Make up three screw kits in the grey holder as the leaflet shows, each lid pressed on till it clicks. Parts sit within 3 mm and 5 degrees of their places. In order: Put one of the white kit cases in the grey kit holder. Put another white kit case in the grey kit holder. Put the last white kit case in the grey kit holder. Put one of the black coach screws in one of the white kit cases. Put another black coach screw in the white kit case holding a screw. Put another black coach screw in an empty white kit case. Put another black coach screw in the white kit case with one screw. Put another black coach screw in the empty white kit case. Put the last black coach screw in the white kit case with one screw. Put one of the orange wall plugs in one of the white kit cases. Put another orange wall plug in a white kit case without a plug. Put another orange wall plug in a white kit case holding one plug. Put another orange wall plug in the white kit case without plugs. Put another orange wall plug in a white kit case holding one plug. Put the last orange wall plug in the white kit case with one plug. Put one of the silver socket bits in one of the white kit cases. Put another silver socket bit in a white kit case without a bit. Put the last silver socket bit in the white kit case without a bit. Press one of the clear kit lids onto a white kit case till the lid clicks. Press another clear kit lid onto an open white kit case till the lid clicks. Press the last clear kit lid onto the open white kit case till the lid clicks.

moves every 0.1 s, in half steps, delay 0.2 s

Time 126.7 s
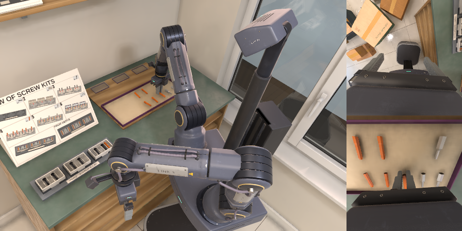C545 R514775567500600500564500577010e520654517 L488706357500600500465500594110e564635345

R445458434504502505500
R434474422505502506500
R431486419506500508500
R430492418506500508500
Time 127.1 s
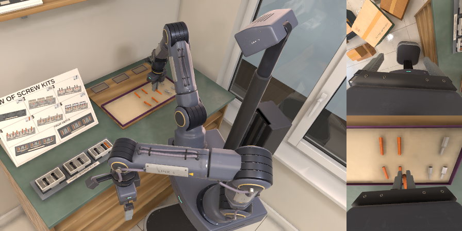C545 R506765558497600503565500576010e522646508 L488706357500600500465500594110e564635345

R430494415506502508500
R433496418506502508500
R430496418506502508500
R430496418506502508500
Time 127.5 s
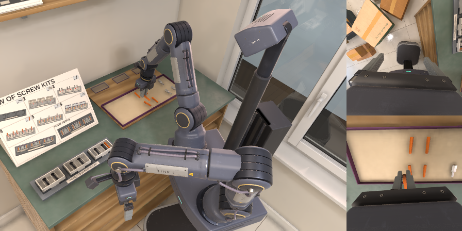C545 R491763540492599508565499576010e523641500 L488706357500600500465500594110e564635345

R430496418506502508500
R431496419506502508500
R430496418505502509500
R430494415505502509500
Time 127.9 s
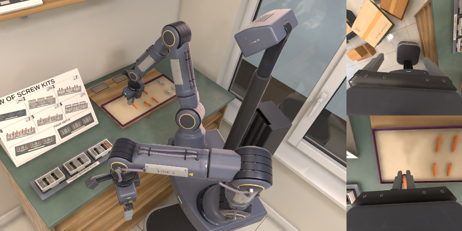C545 R475763522487598513566499575010e521639494 L488706357500600500465500594110e564635345

R432494416506502508500
R430496418507502509500
R431496419507502509500e455508446
R431494419506502508500e458510444
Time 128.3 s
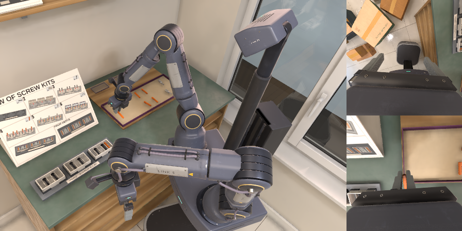C545 R460762504481597517567500574010e513640486 L488706357500600500465500594110e564635345

R431494419506502508500e458514437
R432496416506500508500
R431496419506500508500
R431494419506502508500
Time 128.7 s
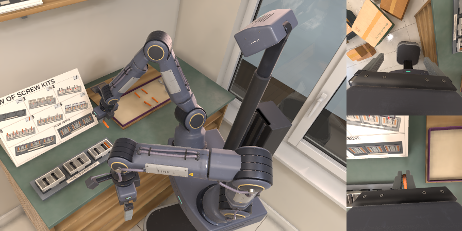C545 R444761486476594523568500573010e504642473 L488706357500600500465500594110e564635345

R429494416506502508500
R430496418506500508500
R431496419506500508500
R430494418506500508500
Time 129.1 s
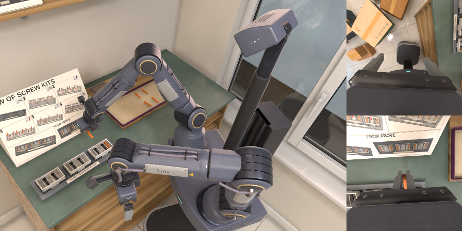C545 R429760468471592528569500573010e496646458 L488706357500600500465500594110e564635345

R429494416507502509500
R433496421507502509500
R431494419506500508500
R433494418506500508500
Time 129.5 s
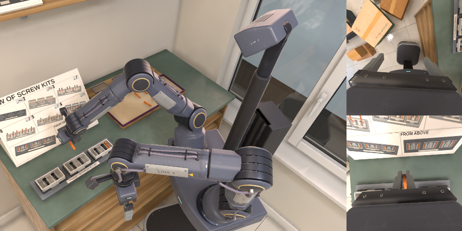C545 R414760450467588533569500572010e490655444 L488706357500600500465500594110e564635345

R439496416506502508500
R449496406506502508500
R463496404506500508500
R484500406505500506500
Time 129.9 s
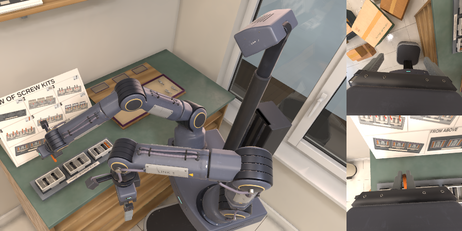C545 R399759432462585537570500571010e484667432 L488706357500600500465500594110e565635345

R501508418504500505500
R507518444
R506524475
R502516493
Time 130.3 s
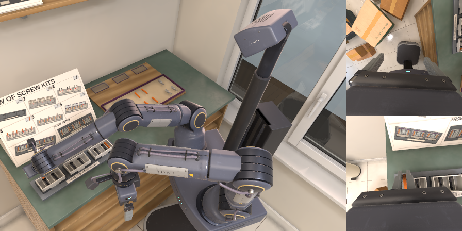C545 R395760412459582541571500571010e483680420 L488706357500600500465500594110e565635345

R502504499
hold
hold
R501498502501500502500
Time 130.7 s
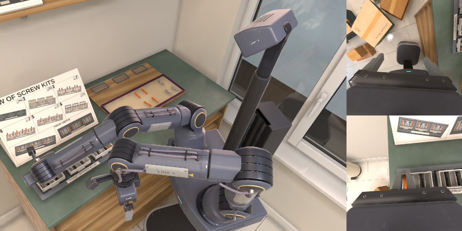C545 R395763408459581541571500571010e483683418 L488706357500600500465500594110e565635345

hold
R501502502
R501508504
R501512504
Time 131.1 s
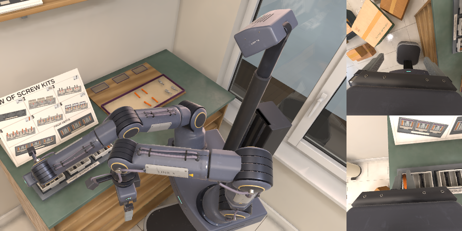C545 R395763408458581542571500571010e483683418 L488706357500600500465500594110e565635345

R502514503
R504516499
R504520499
R504518499
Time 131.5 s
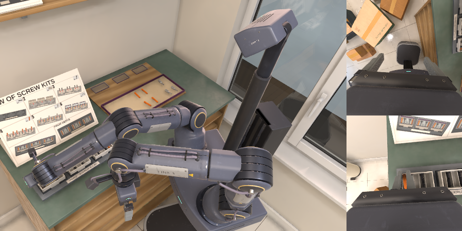C545 R395766409458581541571500571010e482685417 L488706357500600500465500594110e565635345

R506514498
R506510498500500500507
hold
hold
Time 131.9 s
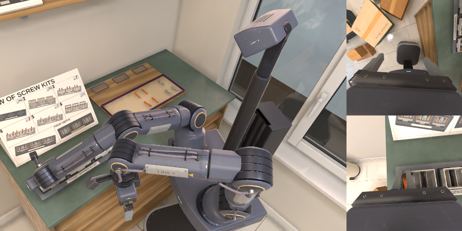C545 R396771408459581542571500571010e482687416 L488706357500600500465500594110e565635345

hold
hold
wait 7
R504486505
R507474509
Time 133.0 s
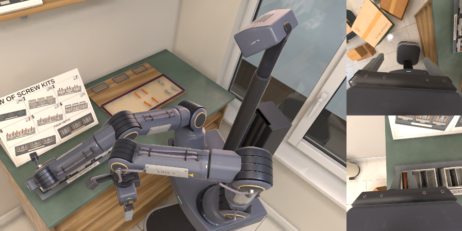C545 R396771408459581542571500571017e482687416 L488706357500600500465500594110e565635345

R521468527499500498500
R537472547496500495500e513434533
R553480570492500493500
R563488583492500493500
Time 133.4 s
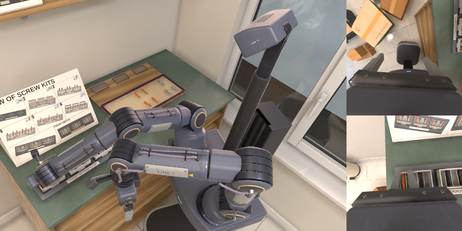C545 R398767410459581541571500571017e484682418 L488706357500600500465500594110e565635345

R566494588492500493500
R568498589493500491500
R565500589493502491500
R565500589494502492500
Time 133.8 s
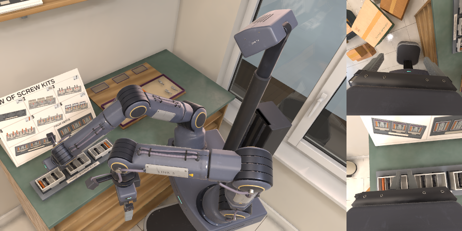C545 R410764427462585536570501571017e489664428 L488706357500600500465500594110e565635345

R566500588494500492500
R568500589493500491500
R566500588491500492500
R568500589492502493500
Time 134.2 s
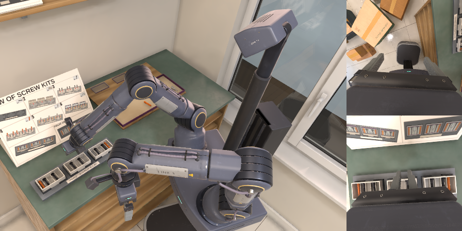C545 R424764446468589532570500571017e493653440 L488706357500600500465500594110e564635345

R567500585494502492500
R565500586494500492500
R565500586494500492500
R568500589493500491500
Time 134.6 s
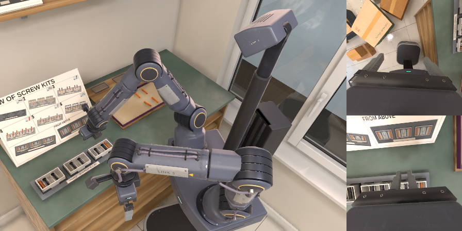C545 R438765465473592527571500571017e498646454 L488706357500600500465500594110e564635345

R566498588491500492500
R568498589492500493500
R565500583494500492500
R565500583494500492500
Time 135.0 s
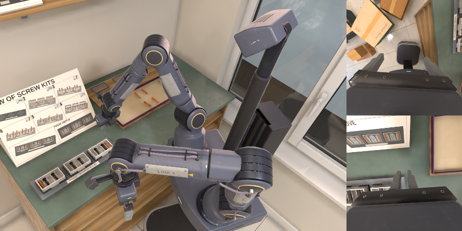C545 R452765484479595521570500571017e504641471 L488706357500600500465500594110e564635345

R566498588494502492500
R566498588492502493500
R565498586492500493500
R565500586493500491500
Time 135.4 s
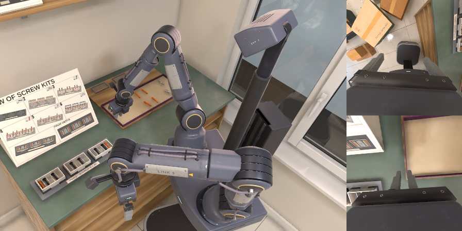C545 R467765506484598516571500571017e516640489 L488706357500600500465500594110e564635345

R568500589493500491500
R568498587494498492500
R568498587494498492500
R568500587494500492500
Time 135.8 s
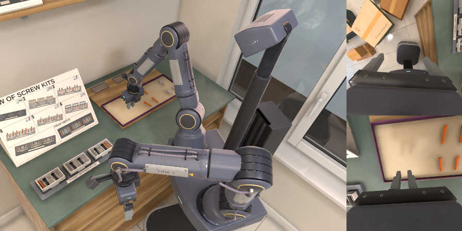C545 R479765522490599510571500570017e520640495 L488706357500600500465500594110e564635345

R567502585492500493500
R568504587492500493500
R563512580494500492500
R557518572495500494500
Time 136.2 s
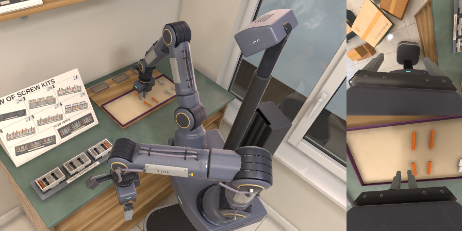C545 R493765541495600505571500571017e522643502 L488706357500600500465500594110e564635345

R540524550496500495500
R525524529
R510514510
hold
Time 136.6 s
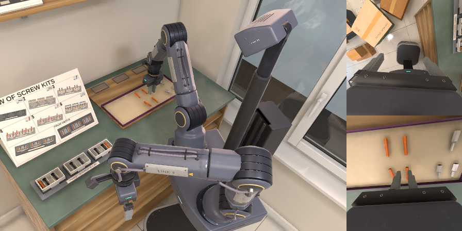C545 R504769557499600500571501570017e520649511 L488706357500600500465500594110e564635345

R502498499
hold
R503500500
R502508499500498500500
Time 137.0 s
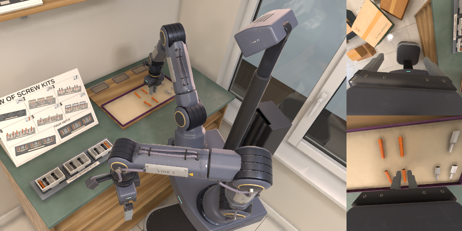C545 R505771558500600500571500571017e519650512 L488706357500600500465500594110e564635345

R500520497
R499526498
R500528500
R502524499
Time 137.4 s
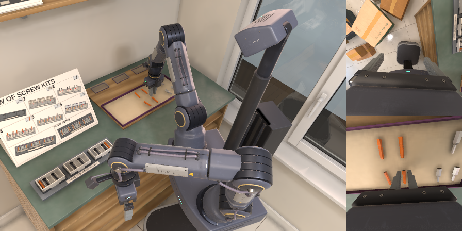C545 R505774558500600500570500571017e519652514 L488706357500600500465500594110e564635345

R503520498
R503510498
hold
hold
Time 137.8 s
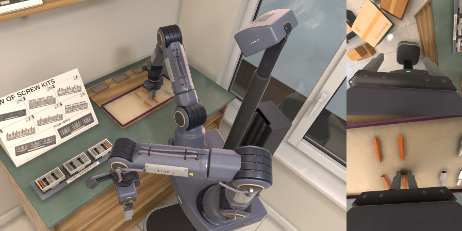C545 R505780558500600500570500571017e517655517 L488706357500600500465500594110e564635345

R502498499500500500497
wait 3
R504498499500500500497
hold
R502498499500500500497
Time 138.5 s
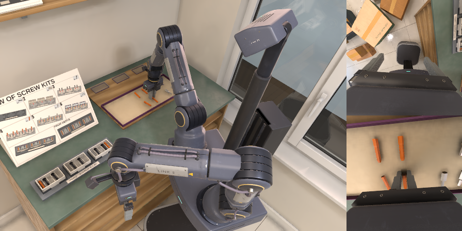C545 R505780558500600500570500571014e516656517 L488706357500600500465500594110e564635345

R502498499
hold
hold
hold
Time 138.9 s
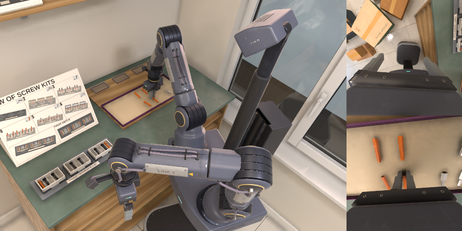C545 R505780558500600500570500571010e516656517 L488706357500600500465500594110e564635345

hold
R500498497
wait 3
R503482498
R502464496
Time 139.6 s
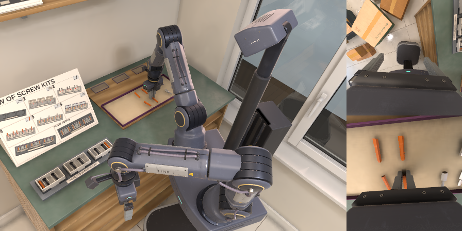C545 R505780558500600500570500571010e516656517 L488706357500600500465500594110e564635345

R496448488501500502500
R487440477504500502500
R474444454507500505500
R460456432508500507500
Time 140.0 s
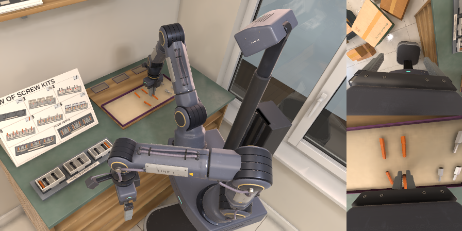C545 R504772556499600501570500571010e518651513 L488706357500600500465500594110e564635345

R453472420507500509500
R449484416509500511500
R449490416510500510500
R449494416510500510500
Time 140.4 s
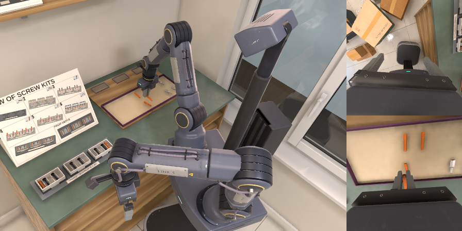C545 R495764541494600507570500571010e523642501 L488706357500600500465500594110e564635345

R448494414509500511500
R449494416509500511500
R448494411510500513500
R449494413510502513500
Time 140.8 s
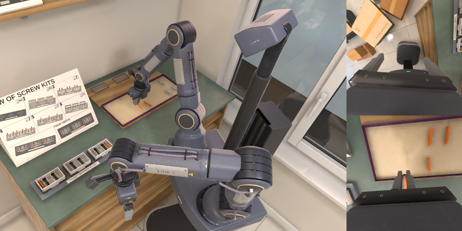C545 R483762523486598514570499571010e526638495 L488706357500600500465500594110e564635345

R446494412509502511500e477498477
R448494414510500510500e469500473
R449494416510500510500e463502466
R449494416510500513500
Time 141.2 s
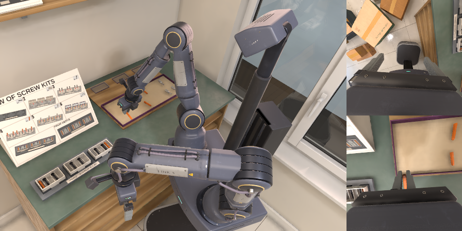C545 R471761504479595522570500571010e523637489 L488706357500600500465500594110e564635345

R446494415510502513500
R447492417509502511500
R449492416509500511500
R449494416510500513500
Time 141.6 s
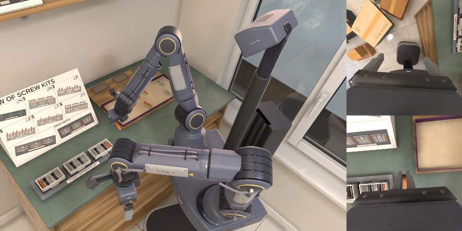C545 R460760486471591529570499571010e514638480 L488706357500600500465500594110e564635345

R449496416509500511500
R448498414510500510500
R453504420510500510500
R458510427507500509500
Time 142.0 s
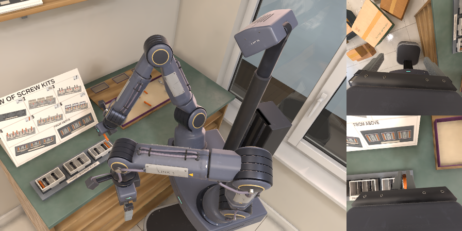C545 R448759467464586535571500571010e505640467 L488706357500600500465500594110e564635345

R469514448506500508500
R483516472
R494512489
hold
